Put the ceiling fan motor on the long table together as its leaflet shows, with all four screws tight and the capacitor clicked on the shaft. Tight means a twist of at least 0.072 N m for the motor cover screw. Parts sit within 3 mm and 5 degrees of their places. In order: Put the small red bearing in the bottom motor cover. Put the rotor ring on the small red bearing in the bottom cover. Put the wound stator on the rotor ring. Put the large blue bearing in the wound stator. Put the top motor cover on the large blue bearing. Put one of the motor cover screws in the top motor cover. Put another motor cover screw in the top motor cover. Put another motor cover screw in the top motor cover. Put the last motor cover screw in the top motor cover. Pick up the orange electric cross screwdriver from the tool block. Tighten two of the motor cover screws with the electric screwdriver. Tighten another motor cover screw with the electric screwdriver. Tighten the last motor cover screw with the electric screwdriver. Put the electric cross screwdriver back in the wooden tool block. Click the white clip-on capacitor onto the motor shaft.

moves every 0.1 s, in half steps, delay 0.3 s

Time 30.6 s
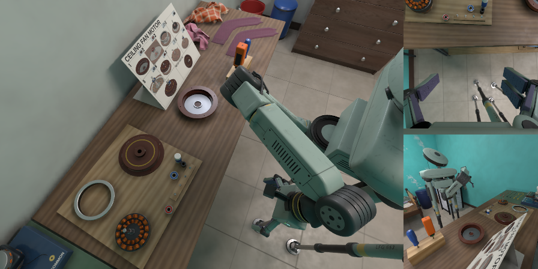C562 R542653274468593518544498590120e527611345

hold
R500494500
R500482500e500482500
R500464500e500464500
R500452500e500454500
R500448500e502452500
R500450500e502452500
R500458500e500456500
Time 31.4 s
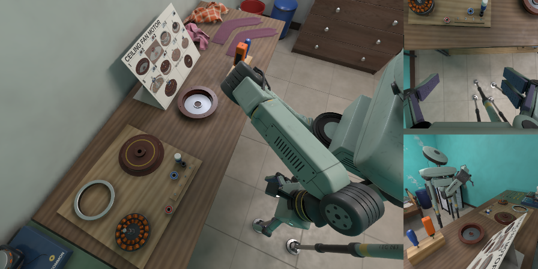C562 R542647274468593518544498590120e527607345

R500470500e498462500
R500484500e498476500
hold
hold
R475494496501492504500
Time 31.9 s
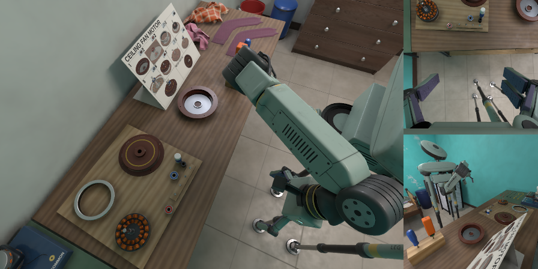C562 R543636274468593518544498590120e527594346

R450490490500482510500
R435490486500474514500
R431490484498470516500
R431490486499468518500e500514528
R433490486497466519500e508508537
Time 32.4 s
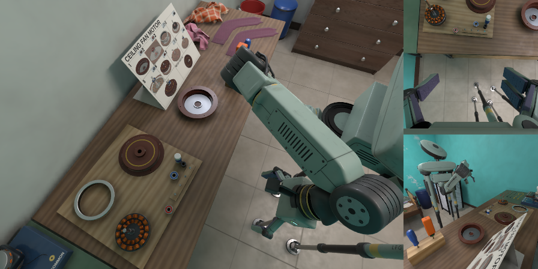C562 R536635273462591515536500593120e526596346

R435488488495466519500
R437488485495466519500
R439490485493468517500
R437490485493468517500
R435488486491468518500
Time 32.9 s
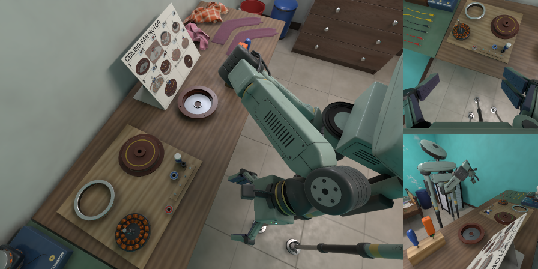C562 R518632269447585499507505600120e526601353

R433488486490468516500
R437488485490470514500
R441490487492474511500
R454492489493480509500e495542517
R464494491495488507500e494534511
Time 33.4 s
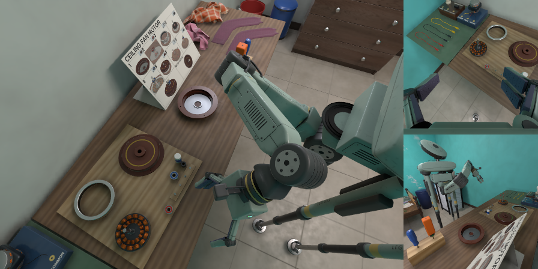C562 R499629265439575475475512596120e524615364

R481496495497494505500
R494498499498498502500
hold
hold
B501501500
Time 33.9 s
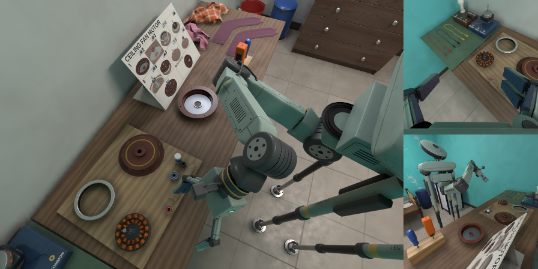C562 R492628263438571466464514592120e523622366

B507506500
B518515500
B530524499
R494506499 B537529499
B537529499
B529523499
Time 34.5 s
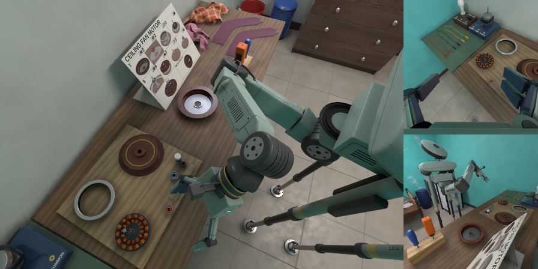C562 R488627263438570466464514592120e518622366

B517513499
hold
hold
hold
hold
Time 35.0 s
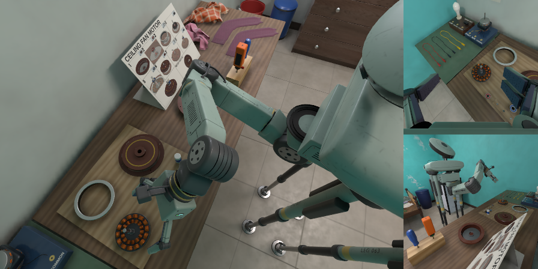C562 R466629262438571466465514592120e498622365

hold
hold
hold
R499524506505496491460
R500550514510492484460
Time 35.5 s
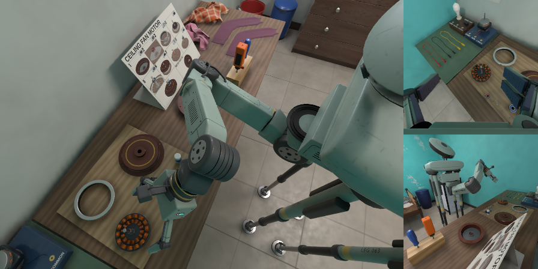C562 R467628262438571466465514592120e498622365

R501564518515490477460
R501566520516488475460
R501568520518488473460
R499570520518488473460e491530495
R499578522520488473460e489538496
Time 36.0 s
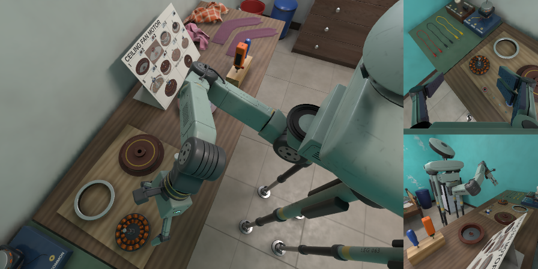C562 R467638265449580468461511591102e498626366

R500586524520488475464e494534501
R502588526520488475500e496528501
R502582524520488475500e498510498
R502578524520488475500e499492496
R499574522523488476500
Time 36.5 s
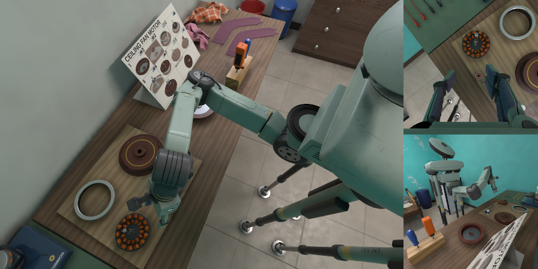C562 R467659271474594479452506588057e496634366

R499568520521488481500
R500564514516490483500
R501552508510494488500
R501538504
R500520500
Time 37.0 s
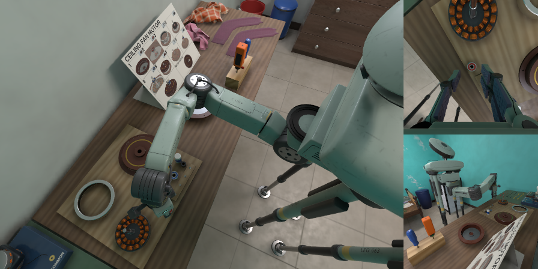C562 R467681277497600497443501582044e494638364

R502510500502500500500
hold
hold
hold
hold
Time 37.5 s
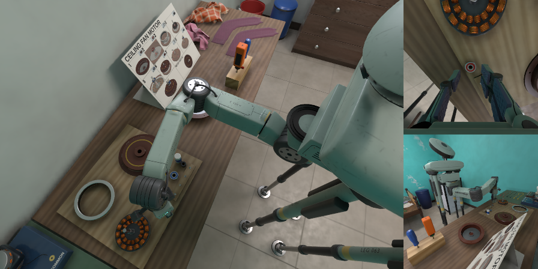C562 R467687277500600500442500581044e494640362

hold
R502520502498500500500
R504538501
R502546502
R500544500
R500540500
R500534500
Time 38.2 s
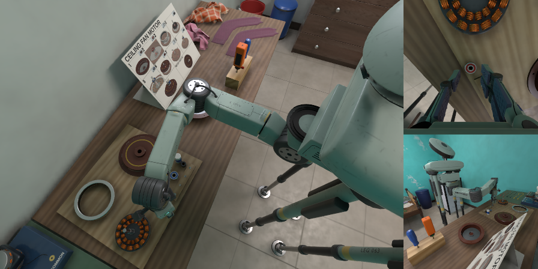C562 R468691277500600500442500581044e494642363

R500520500
hold
hold
R500500500500498500481
hold
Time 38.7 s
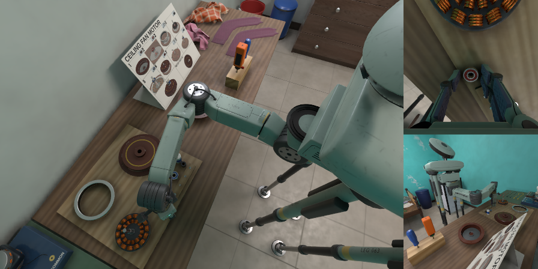C562 R468700277500600500442500581044e494646364

R500500500500500500500
hold
hold
hold
hold
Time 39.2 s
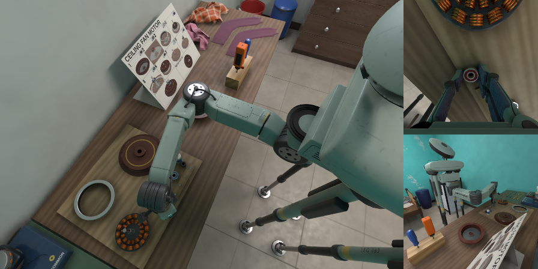C562 R468700277500600500441500581031e494646364

R500500500500500500492
hold
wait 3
R500466502
R502436512e505472509
R509436547e522476537
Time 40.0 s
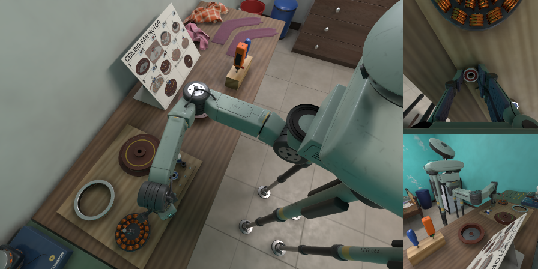C562 R468700277500600500441500581030e494646364

R517458582e543486568
R520466602e564460589
R524472602e572458586
R524474604e572478576
R523474608e578488573
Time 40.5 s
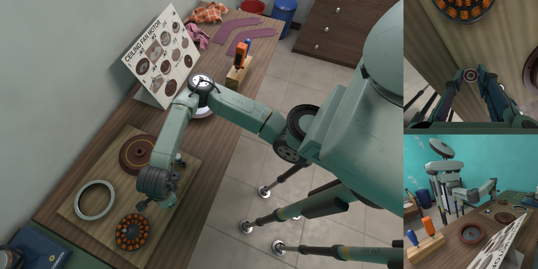C562 R469689287499600499442500581030e499641372

R520476606e587466567
R522478606e593468563
R522482604
R520486606
R522490606e594490542
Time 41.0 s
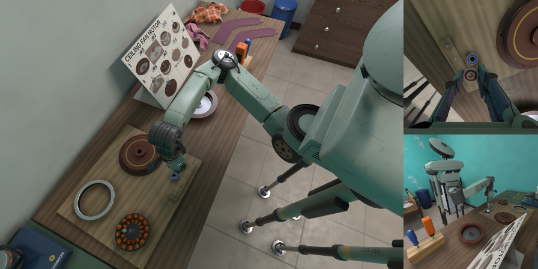C562 R475681315500600499442500581030e520633393

R523494608e599480535
R522498606e593488528
R521502608e589508525
R520506606
R522510606
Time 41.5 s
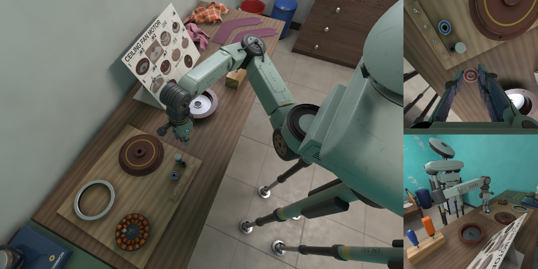C562 R481678343500600499441501581030e546631406

R522514606e580492508
R522516606e575482503
R520514606
R520516602
R518520592
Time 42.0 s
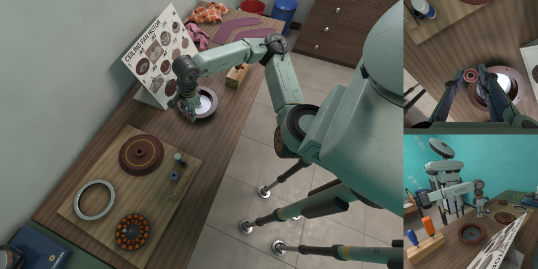C562 R487680372500600499441501581030e568633411

R516524574
R509530543
R502532514
R500524498
R500512498
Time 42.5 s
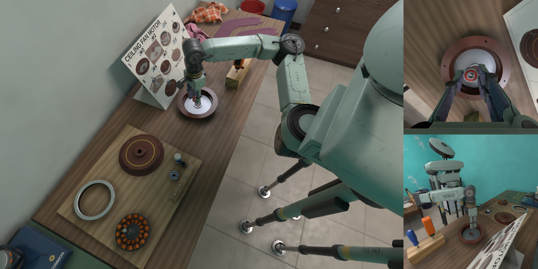C562 R492685397500600499441501581030e581635411

hold
R500500500
hold
hold
hold
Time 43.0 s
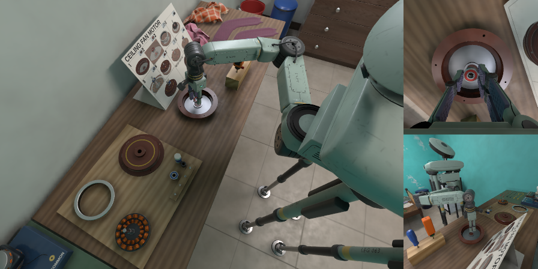C562 R493690399500600500441500581030e582637411

R503524506498500502500
R506546511
R505544509
R503530506
R502520502
R500516500
hold
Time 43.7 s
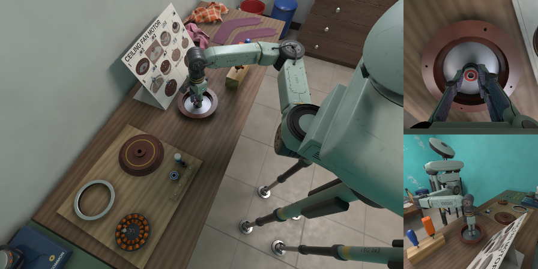C562 R493699401499600499441501581030e584642411

R500508500
hold
hold
R500500500500500500500
hold
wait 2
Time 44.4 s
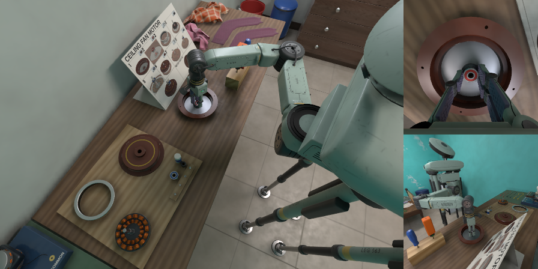C562 R494700401499600499442500581030e584642411

R500502500500500500515
R500502500500500500514
hold
hold
R500500500
hold
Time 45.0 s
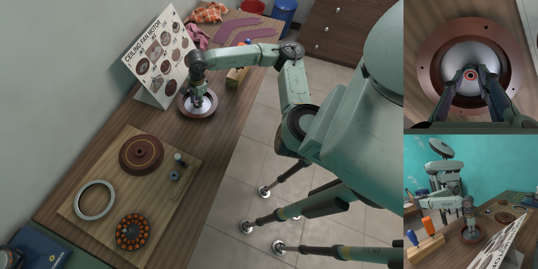C562 R494700401499600499442500581035e584642411

hold
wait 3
R500470500498500500500
R499442496500500502500
R484434478506494511500
R467446455511488521500
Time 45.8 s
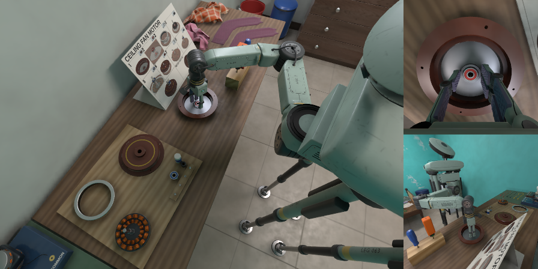C562 R494700401499600499441500581044e584643411

R449466433514486526500
R438486416515484530500
R436498411513484530500
R436498413513484532500e460518504
R436498415513482532500
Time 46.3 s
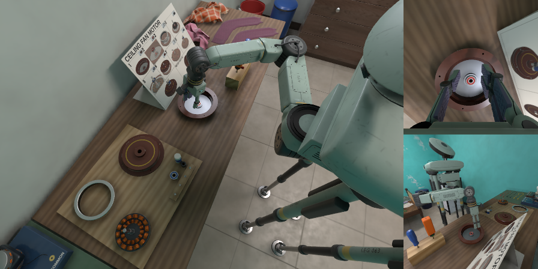C562 R486686390483598507436484575044e583637411

R436498413511482533500
R436498411511482533500
R435496409511484535500
R435496409509484533500
R433496405509484529500
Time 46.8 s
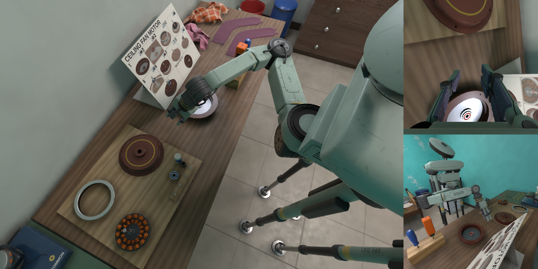C562 R467685364451586513435454560044e568640411

R435498407505486517500
R435500407501486504500
R435500409496486488500
R437500409494484477500
R439498408495482468500
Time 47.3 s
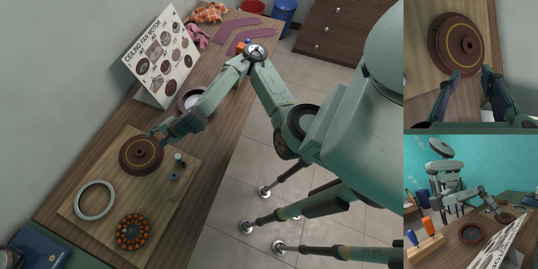C562 R449685339434575510437438548044e543642406

R442498410497482466500e394486429
R444498416499482468500
R447500417499482468500
R447500417501482467500
R444500416503482465500
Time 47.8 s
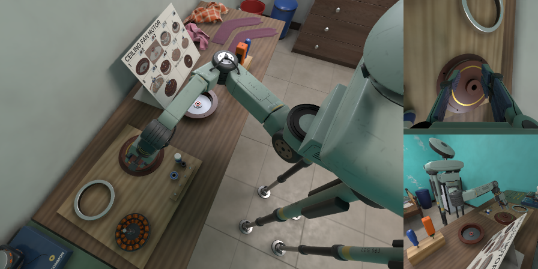C562 R435685317454589500419458540044e519638393

R442498416505484467500
R442498414505484469500
R447504419506484473500
R455512434505488477500
R474524464504492487500
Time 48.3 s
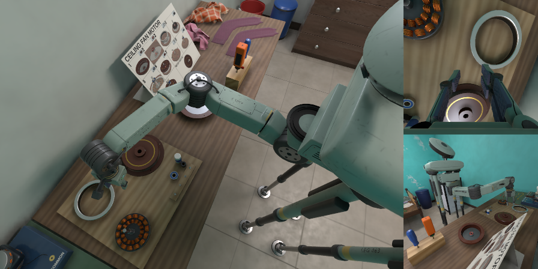C562 R420684295485599497404486525044e495635364

R490532489503496495500
R497524505
R498512502
hold
hold
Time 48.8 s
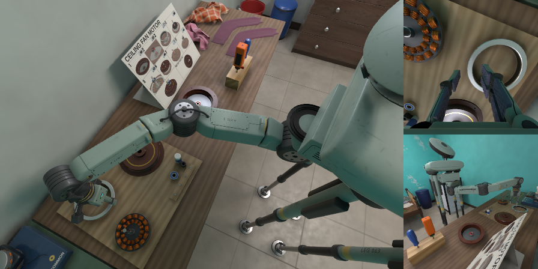C562 R413689283500600500401500516044e485636337

hold
hold
R502516502500500498492
R502530502
R502538502
R500534500
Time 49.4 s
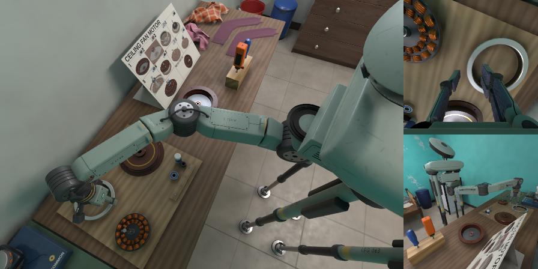C562 R413690283500600500401500516044e485637337

R500530500
R500526500
R500516500
hold
hold
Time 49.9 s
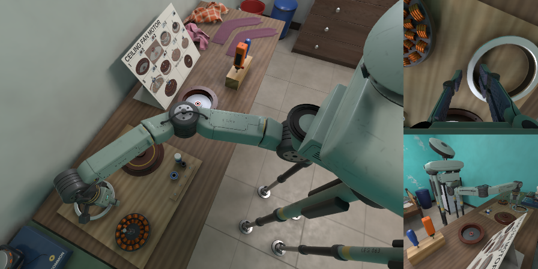C562 R413699283501600500401501516036e485642338

R500502500500500500464
hold
hold
hold
R502502500
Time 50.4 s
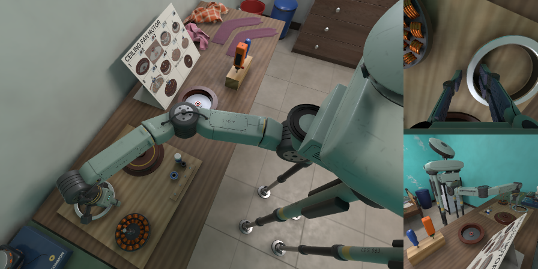C562 R413701284500600500401500516034e485642338

hold
hold
hold
hold
hold
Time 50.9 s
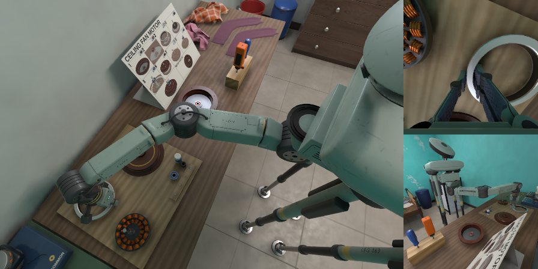C562 R413701284500600500401500517016e485642338

R500470500500500500500
R505440503500504500500
R520430523500514502500
R538438547501522504500
R553460569501526504500e532490600
R563480579500528502500e541498609
R568492585500532502500
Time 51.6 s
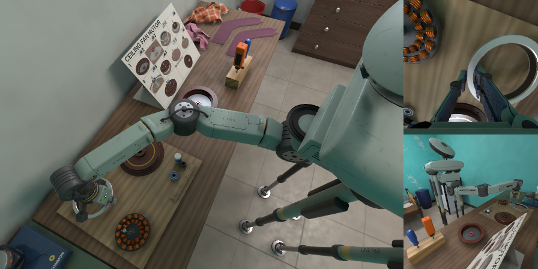C562 R416691287501600500403501523016e487636345

R568490585500532502500
R570490586500532502500
R570490586502532502500
R568490585502530502500
R567490583502528502500
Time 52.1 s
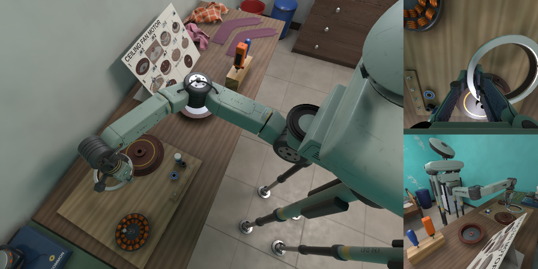C562 R431687305500600500411500546016e497636367

R570492584502528502500
R570492584502526502500e581502568
R568490585502524502500e585506564
R567490583502524502500e588502557
R569490582502526502500
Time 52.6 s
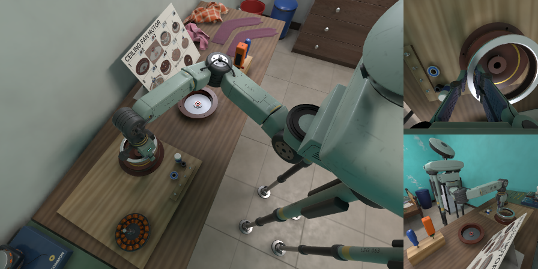C562 R451686330500600500429500571016e520636393

R570492586504530501500
R568490585504530501500
R567490583504532501500
R570490584502534502500
R570490584502532500500
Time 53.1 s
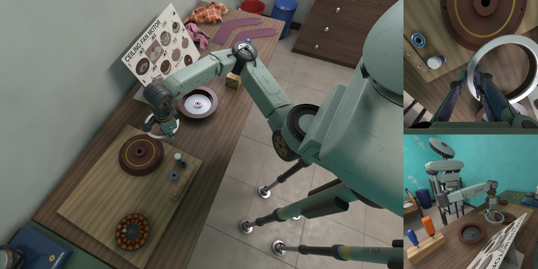C562 R468685350499600500446500584016e539636404

R567492583504530499500
R565494581504530499500e600468503
R560500574504528501500e593470498
R549506557504522501500e570486495
R527518532504514499500
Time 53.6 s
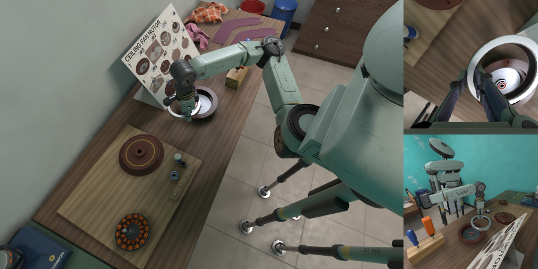C562 R486684372500600500473500596016e566637411

R510524513
R500518500
R498506498504500501500
hold
R500496500504500501500
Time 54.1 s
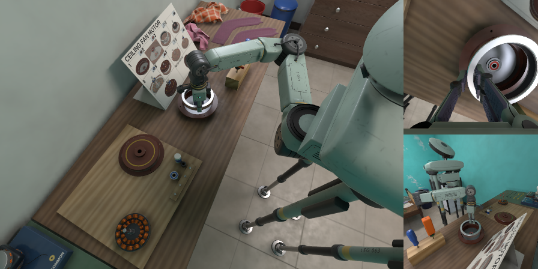C562 R496689385500600500490500599016e582635411

hold
hold
R500496500506500499500
hold
hold
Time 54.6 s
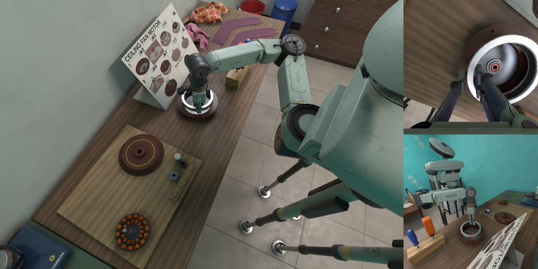C562 R496689384500600501490499599016e582635411

hold
R502506502505500503500
R500514502507500503500
R500510500
R500500500
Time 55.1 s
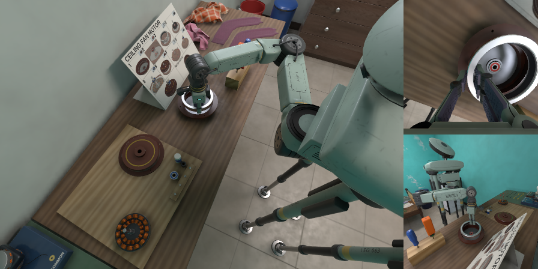C562 R496690385500600502490498599016e582635411

hold
hold
R500496500
R500500500
R500502498
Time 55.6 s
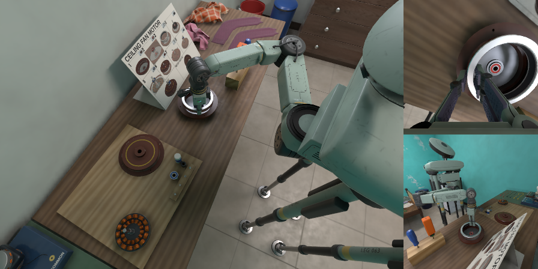C562 R496692385499600503490496599016e582636411

R500504498
R500504500504500501500
R500504500
R500502500
R500502500
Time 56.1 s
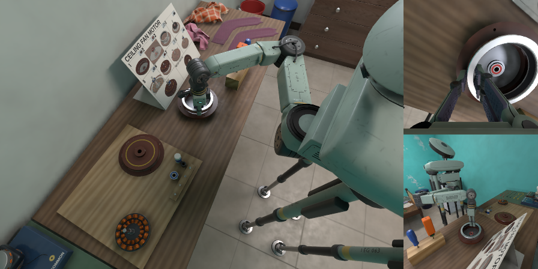C562 R496694385499600504490496599016e582637411

R500496500
hold
hold
hold
hold
hold
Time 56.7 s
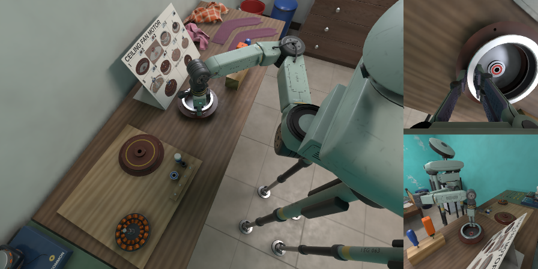C562 R496694385499600504490496599016e582637411

R500500500500500500514
hold
hold
R500500500502500500494
hold
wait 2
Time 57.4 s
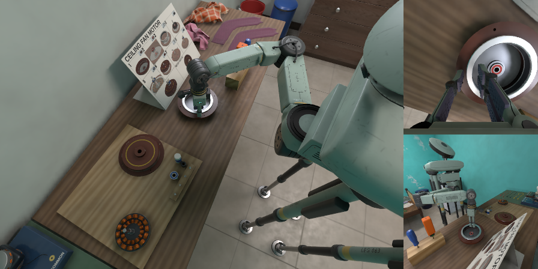C562 R496694385499600504490496599030e582637411

hold
hold
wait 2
R500470500
R498438498500500502500
R486426486500500510500
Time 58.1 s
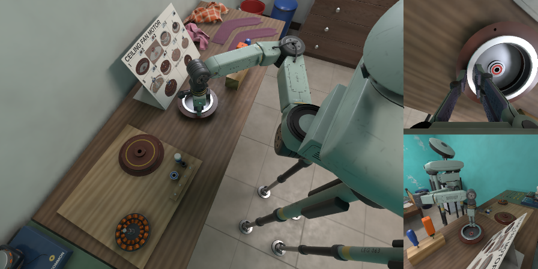C562 R496694385499600504490496599017e582637411

R469432470501500520500
R445454448500500526500
R426474430501502530500
R420488425499502533500
R419488423499500535500
